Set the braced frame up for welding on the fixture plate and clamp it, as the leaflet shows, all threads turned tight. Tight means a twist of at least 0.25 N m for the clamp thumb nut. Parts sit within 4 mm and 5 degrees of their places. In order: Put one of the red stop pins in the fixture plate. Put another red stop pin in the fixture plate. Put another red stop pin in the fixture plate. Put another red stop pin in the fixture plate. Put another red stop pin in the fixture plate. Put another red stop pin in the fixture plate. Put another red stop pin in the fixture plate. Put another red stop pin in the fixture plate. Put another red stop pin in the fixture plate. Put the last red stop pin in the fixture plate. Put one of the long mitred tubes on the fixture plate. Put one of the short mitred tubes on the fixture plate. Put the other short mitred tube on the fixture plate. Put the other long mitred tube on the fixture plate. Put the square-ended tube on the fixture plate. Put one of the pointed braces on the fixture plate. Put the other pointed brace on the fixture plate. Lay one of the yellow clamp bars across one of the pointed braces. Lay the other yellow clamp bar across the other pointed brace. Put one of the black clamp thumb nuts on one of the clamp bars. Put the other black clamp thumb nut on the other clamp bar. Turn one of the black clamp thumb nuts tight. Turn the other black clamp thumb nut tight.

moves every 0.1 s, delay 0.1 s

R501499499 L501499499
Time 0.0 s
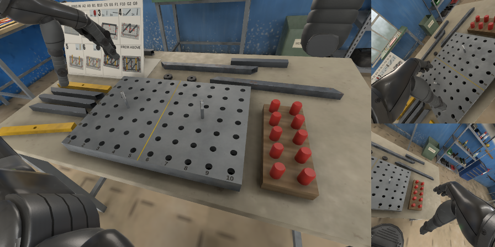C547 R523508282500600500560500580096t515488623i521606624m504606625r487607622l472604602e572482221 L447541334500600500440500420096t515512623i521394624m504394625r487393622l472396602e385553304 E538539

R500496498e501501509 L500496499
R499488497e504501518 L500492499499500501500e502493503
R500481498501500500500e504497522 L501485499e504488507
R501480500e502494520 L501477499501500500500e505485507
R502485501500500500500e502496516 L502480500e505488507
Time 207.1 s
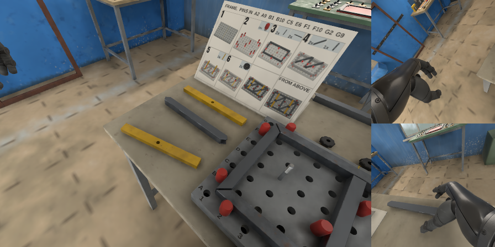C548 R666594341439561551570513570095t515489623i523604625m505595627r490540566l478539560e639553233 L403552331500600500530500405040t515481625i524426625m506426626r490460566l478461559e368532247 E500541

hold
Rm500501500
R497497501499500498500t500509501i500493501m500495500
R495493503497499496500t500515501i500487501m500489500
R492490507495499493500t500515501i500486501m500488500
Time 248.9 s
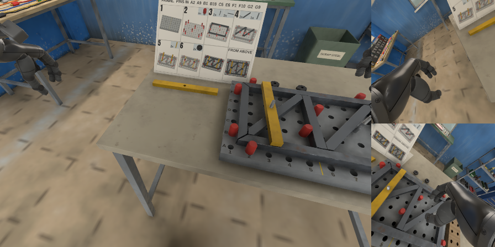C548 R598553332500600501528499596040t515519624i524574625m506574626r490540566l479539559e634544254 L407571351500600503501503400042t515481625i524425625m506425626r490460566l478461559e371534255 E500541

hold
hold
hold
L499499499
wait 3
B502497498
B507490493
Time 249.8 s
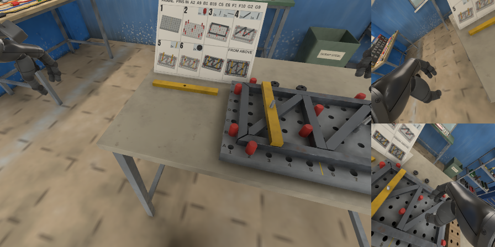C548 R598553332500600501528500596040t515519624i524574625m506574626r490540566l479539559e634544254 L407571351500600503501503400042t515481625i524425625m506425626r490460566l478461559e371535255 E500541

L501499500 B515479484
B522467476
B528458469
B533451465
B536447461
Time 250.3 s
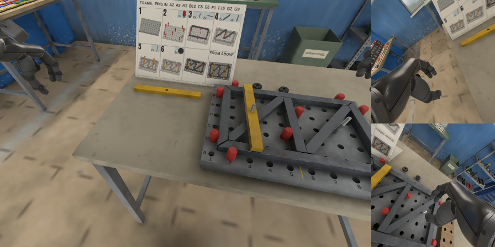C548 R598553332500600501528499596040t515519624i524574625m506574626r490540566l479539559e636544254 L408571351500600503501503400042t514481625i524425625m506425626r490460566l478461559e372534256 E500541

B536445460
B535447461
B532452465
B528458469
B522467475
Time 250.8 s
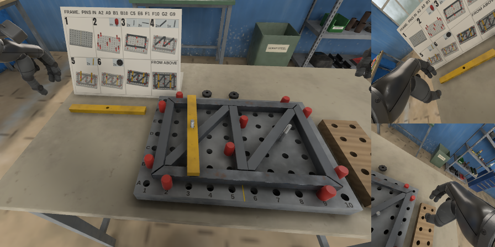C548 R597554332500600500528500596040t515519624i524574625m506574626r490540566l479539559e634544253 L407571350500600503501503400042t515481625i524425625m506425626r490460566l478461559e370534254 E500541

B515478484
B507490493
hold
hold
hold
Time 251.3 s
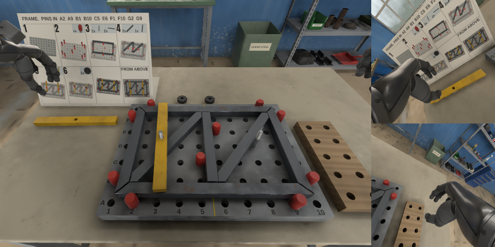C548 R597553331500600501528500596040t515519624i524574625m506574626r490540566l479539559e633543254 L406571350500600503501503400042t515481625i524425625m506425626r490460566l478461559e369535254 E500541

hold
hold
hold
hold
hold
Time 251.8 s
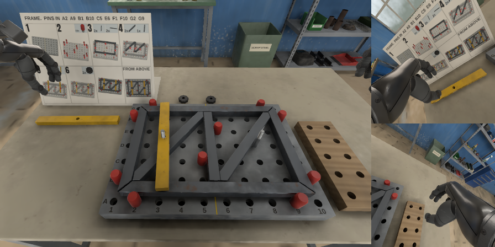C548 R598553332500600500528500596040t515519624i524574625m506574626r490540566l479539559e634544254 L407571351500600503501503400042t515481625i524425625m506425626r490460566l478461559e370535255 E500541

L501507499
L504517499
L506530499500501500500
L506538500
L504541499
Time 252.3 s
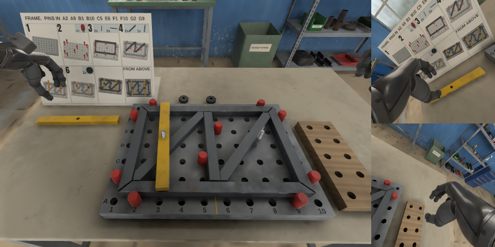C548 R598553332500600501528500596040t515519624i524574625m506574626r490540566l479539559e634544254 L408577351500600503501503400042t515481625i524425625m506425626r490460566l478461559e370536256 E500541

L502537499
L501530499e500506502
L500523499e500502501
L500512499
hold
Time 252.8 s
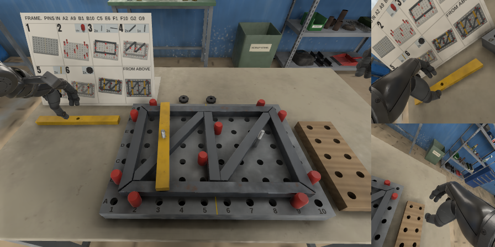C548 R598553332500600501528500596040t515519624i524574625m506574626r490540566l479539559e634544254 L409595351500600503501503400042t515481625i524425625m506425626r490460566l478461559e370541257 E500541

hold
hold
L500505502
L501512505500499500500
L501518505
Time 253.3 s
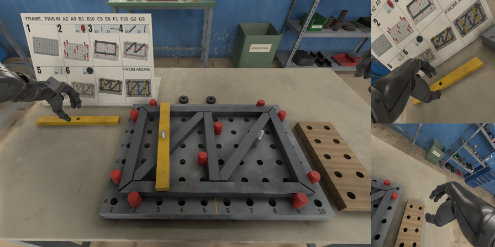C548 R598553332500600501528499596040t515519624i524574625m506574626r490540566l479539559e634544254 L409598352500600503501503400042t515481625i524425625m506425626r490460566l478461559e370541257 E500541

L500519502500499500500t500496500i500502500m500504500
L500518500t500491500i500508500m500509500
L500515499t500488500i500512500m500512500
L500508499t500495500i500510500m500506500
Lt500501500m500505499
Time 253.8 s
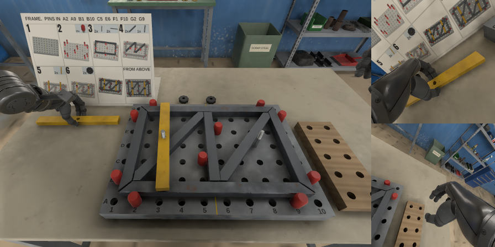C548 R598553332500600501528500596040t515519624i524574625m506574626r490540566l479539559e634544254 L409607353500600503502503400025t515474625i524433625m506434626r490460566l478461559e371543260 E500541

Lt501492498i499502499m500505498
Lt502477493i498508497m500511495r500499498l501499498
Lt504465487i497515495m499516493r500500497
Lt505463484i498517494m499518492l501499497
R500499499 Lr500500497
Li498517494r500500497l500500498
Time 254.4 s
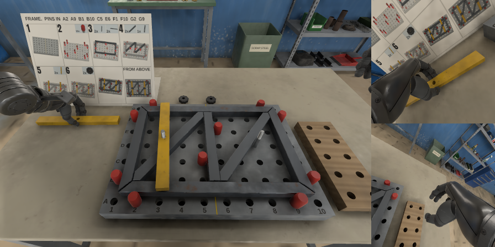C548 R598553332500600501528500596040t515519624i524574625m506574626r490540566l479539559e634544254 L409607353500600503502503400022t515472624i524435625m506435625r490460563l479460557e370544260 E500541

Lt504465485m500519492r500500497l500500498
Lr500500497l500500498
L500498499
L500490499r500499497l500499498
L501479499
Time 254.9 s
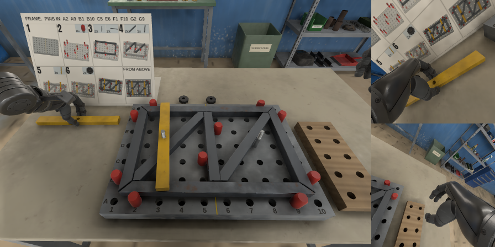C548 R598553332500600501528500596040t515519624i524574625m506574626r490540566l479539559e634544254 L409607352500600503502503400022t515471624i524435625m507435626r490460559l478460554e370544260 E500541

L506462499501502500500t504466486m498518492r500499498l500499498
L513450497501504500500e502485498
L524445493500508500500t504468487i498516495r500499499e504481501
L534448491500511500500i498515495m499517492e506481505
L544456490500514500500t503469487r500499499e508485510
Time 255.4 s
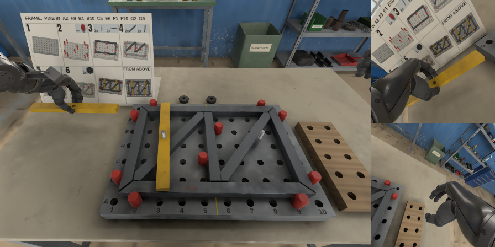C548 R598553332500600501528499596040t515519624i524574625m506574626r490540566l479539559e635544254 L416589351500600503494503400022t515472624i524435625m506435626r490458557l478459552e371539258 E500541

L549467489500516500500t503469488r500499499e509485512
L552476487500517500500e512484515
L554478487501518500500e513484516
L556484486500518500500e514488519
L556487486500518499500e517488521
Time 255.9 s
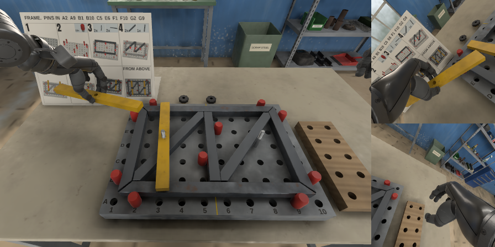C548 R598553332500600500528500596040t515519624i524574625m506574626r490540566l479539559e634544254 L441575345500600503466503406022t515472624i524435625m507435626r490457556l478459551e376531264 E500541

L557491486500519499500t503470488i498514495m499516492e519487522
L555492486500518500500e521488523
L557494485500519500500e523490525
L556495486500519500500e525493526
L556496486500518499500e528493526
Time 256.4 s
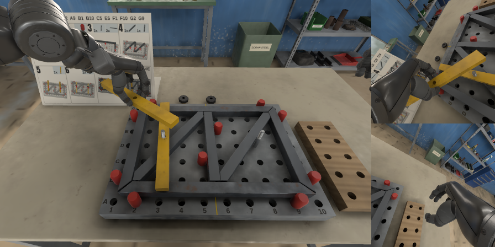C548 R598553332500600501528500596040t515519624i524574625m506574626r490540566l479539559e634544254 L470573339501600502437502422022t515472624i525435625m507435626r490457556l478459551e386525276 E500541

L556496486500518499500e533493527
L555496486500518499500t503469487i497515495m498517492e534495526
L555496486500518499500e536498526
L555496486500519499500e538500525
L555496486500519500500e543500524
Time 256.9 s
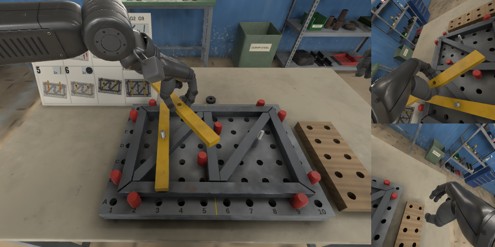C548 R598553332500600501528500596040t515519624i524574625m506574626r490540566l479539559e634544254 L499573332502600501416502446022t515472624i524435625m506435626r490457556l478459551e402523290 E500541

L556496486501519500500t503468487e545503523
L555496486501518499500e545507521
L555495486500518499500e548509519
L555497485500518499500e552511517
L554497486500518499500e551512513
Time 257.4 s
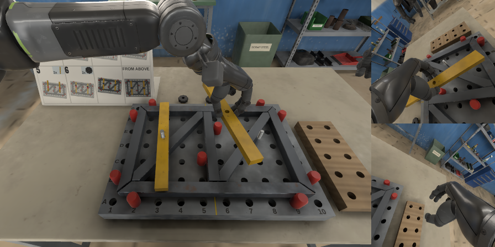C548 R597553332500600501528500596040t515519624i524574625m506574626r490540566l479539559e634544254 L528573326502600500403502477022t515472624i524435625m506435626r490457556l478459551e424525302 E500541

L549501487500517499500e550515510
L537507490500513499500e538513506
L523511493501508499500
L508508496
L501500498
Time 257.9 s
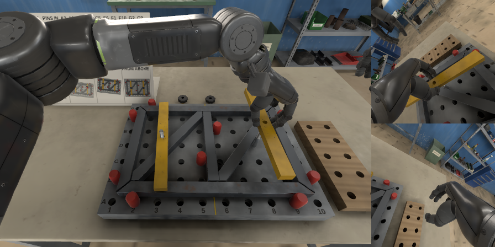C548 R597553331500600500528500596040t515519624i524574625m506574626r490540566l479539559e633543254 L548578321503600500400503500022t515472624i524435625m506435626r490457556l478459551e445531306 E500541

L498496499500500500500
hold
hold
hold
L498499498501500499500
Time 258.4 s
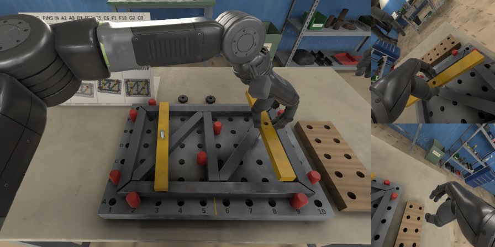C548 R597553331500600501528500596040t515519624i524574625m506574626r490540566l479539559e633543254 L548578321503600500400503500022t515472624i524435625m506435626r490457556l478459551e446532306 E500541

L498502496
L498504496501500499500
L499504497
L499505499
L499507499
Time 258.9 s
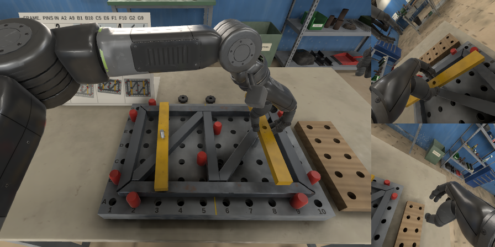C548 R597553331500600501528500596040t515519624i524574625m506574626r490540566l479539559e634543254 L548581321504600501400504500022t515472624i524435625m506435626r490457556l478459551e445533307 E500541

L499510499
L499512499
L499514499
L499512499
L499506498
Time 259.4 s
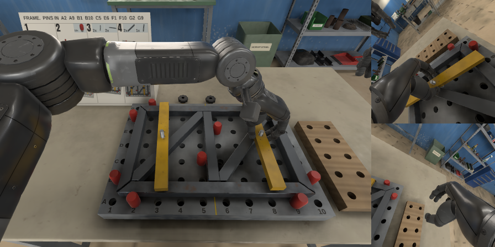C548 R597553331500600501528500596040t515519624i524574625m506574626r490540566l479539559e633543254 L548589321504600501400504500022t515472624i524435625m506435626r490457556l478459551e445537308 E500541

hold
hold
L499500499t501483495i499508498m500509497
Lt501500500i500501500m500501500
Lt500501500i500499500m500499500
Lt500501500i500498500m500498500
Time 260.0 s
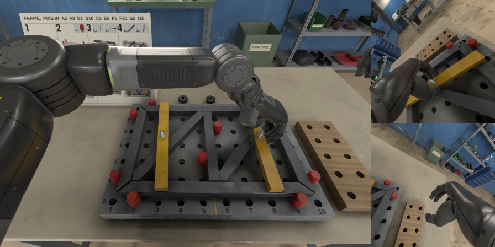C548 R597553331500600501528500596040t515519624i524574625m506574626r490540566l479539559e634543254 L548591321504600501400504500024t515474625i524434626m506434626r490457556l478459551e445539308 E500541

Lt500501500i500498500m500498500
Lt500502500i500497500m500497500
Lt500508500i500492500m500493500r500500503l500501502
Lt500506500i500494500m500494499r500501504l501502505
Li500497500r500503504l500501504
Lr500502505
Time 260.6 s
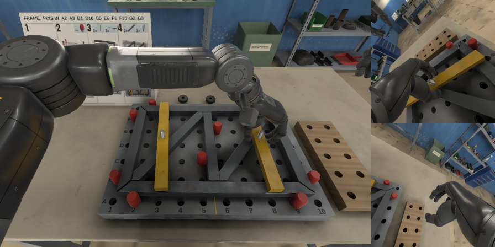C548 R597553332500600501528500596040t515519624i524574625m506574626r490540566l479539559e634543254 L548591321504600501400504500039t515481625i524426626m506427626r490458559l478460555e445539308 E500541

L499493499t500499500r500500504l500500502
L499484499r500500504e502490498
L497475501500498500500e500485497
L493469505500494500500r500500502l500500502e495479495
L488470512500488500500t500505500i500495500m500496500
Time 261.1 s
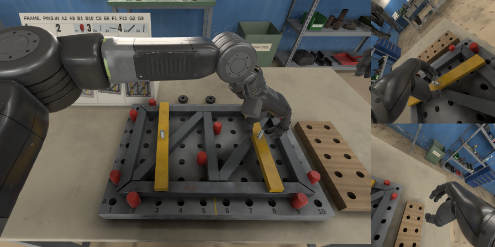C548 R597553332500600501528500596040t515519624i524574625m506574626r490540566l479539559e634543254 L547584321504600501400504498039t515480625i524426626m506426625r490460565l478460557e445535307 E500541

L483477517500484500500
L481486519500482500500l501500501
L480491520500481500500i500499500
L481494520500480500500
L481496520500480501500
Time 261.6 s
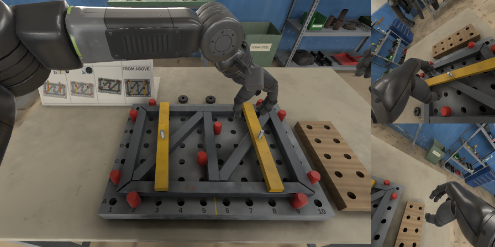C548 R597553332500600501528500596040t515519624i524574625m506574626r490540566l479539559e634543254 L539576331503600502405504469048t515485625i524422626m506422625r490459566l479460559e439526304 E500541

L481497520500481501500e495484493
L481498520500481500500e497484493
L481498521500481500500
L481499520500481500500
L480499520500480501500
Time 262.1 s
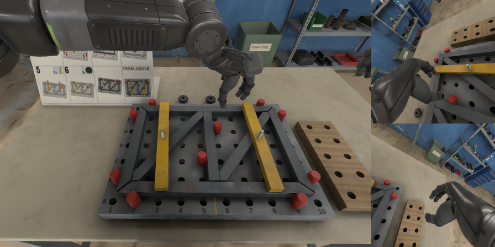C548 R597553332500600501528500596040t515519624i524574625m506574626r490540566l479539559e634544254 L530575342502600502421503439048t515485625i524422626m506422625r490459566l479460559e435518301 E500541

L480499520500480501500
L481499520500481500500
L481499520500481500500e504491496
L480499521500480500500e506491496
L480499521500480501500
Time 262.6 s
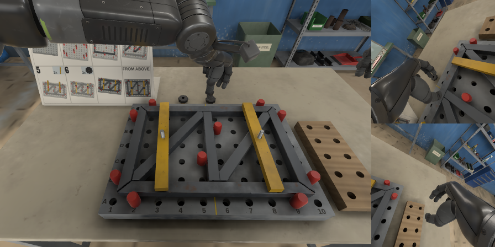C548 R597553332500600501528500596040t515519624i524574625m506574626r490540566l479539559e634544254 L520576353501600502446502416048t515485625i524422626m506422625r490459566l479460559e435514299 E500541

L481500520500481500500
L481501520500481500500
L481502520500481500500
L481504520500481501500
L481505520500481500500e509508506
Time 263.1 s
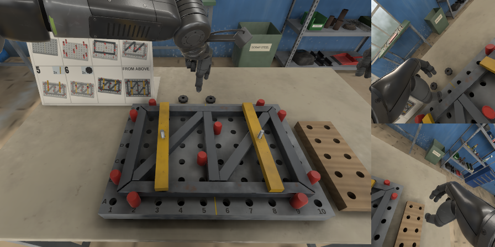C548 R597553332500600501528500596040t515519624i524574625m506574626r490540566l479539559e634544254 L511576363501600501478501402048t515485625i524422626m506422625r490459566l479460559e437512298 E500541

L481508520500480500500e507512507
L481512520500480500500
L481516520500481500500e510518510
L482521519500483500500e507523511
L484528516500485500500
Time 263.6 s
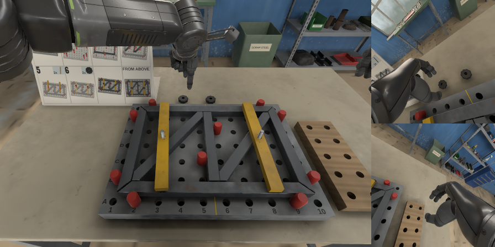C548 R597553332500600501528500596040t515519624i524574625m506574626r490540566l479539559e634544254 L501583374500600501512501401048t515485625i524422626m506422625r490459566l479460559e441518301 E500541

L488530511500488500500
L493529506500493500500
L497520502500497500500
L498509500
L499501499
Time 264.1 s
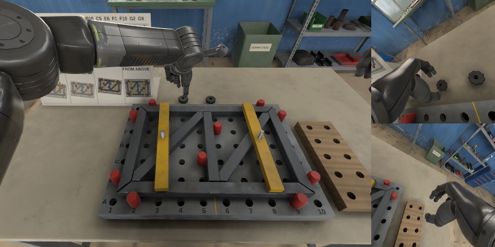C548 R597553332500600501528500596040t515519624i524574625m506574626r490540566l479539559e634544254 L497596379500600500526500404048t515485625i524422626m506422625r490459566l479460559e443528305 E500541

hold
hold
L499509499
L500519499t500496500i500503500m500503500
L500525499t500491500i500509500m500508500e501521506
L500522499t500487500i500512500m500512500e498523506
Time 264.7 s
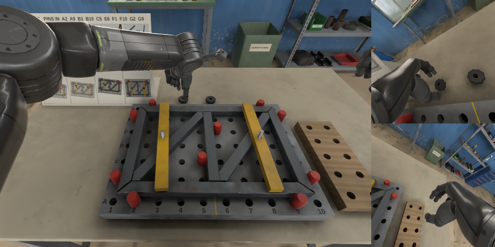C548 R597553332500600501528500596040t515519624i524574625m506574626r490540566l479539559e634544254 L497600379500600500526500404047t515484625i524422626m506422625r490459566l479460559e443530306 E500541

L498513499t500488500i500513500m500512500e498516504
L499504499t501497499i500501499m500501499
Lt501488496i499503498m500503497r500500498l500500499
Lt502478493i498507497m500507496r500500497l500500497
Lt501483495i499507498m500507497
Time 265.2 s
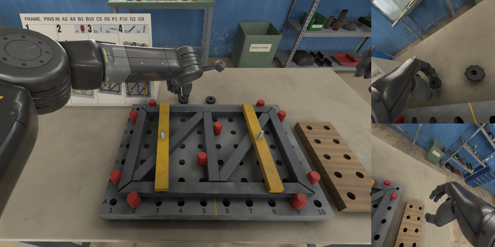C548 R597553332500600501528500596040t515519624i524574625m506574626r490540566l479539559e634544254 L498607379500600500526500404030t515476624i524431625m506430625r490459565l479460559e443537308 E500541

Li499509498m500509498r500500497
Lt501485496r500500497l501499498
Ll501499498
Lr500500497l501499498
Ll500500498
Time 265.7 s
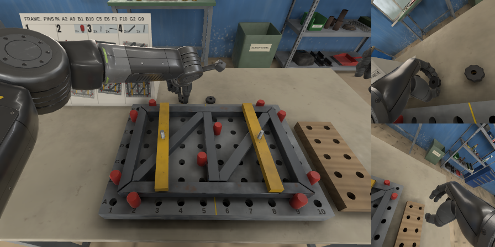C548 R597554332500600501528500596040t515519624i524574625m506574626r490540566l479539559e634544254 L498607379500600500526500404029t515474624i524431625m506430625r490460561l479459555e443537308 E500541

Lr500499497l500500498
hold
Lr499499498l500499498
L498499499
hold
Lr500499499
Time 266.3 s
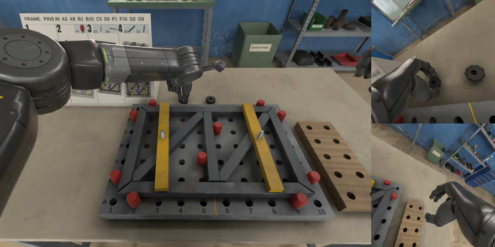C548 R597554332500600501528500596040t515519624i524574625m506574626r490540566l479539559e634544254 L497607379500600500526500404029t515474624i524431625m506430625r490459557l479458552e442536308 E500541

L499498499
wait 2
L499490499
L499480498
L499467497
L498459495500499500500
L497452489500498500500e496474493
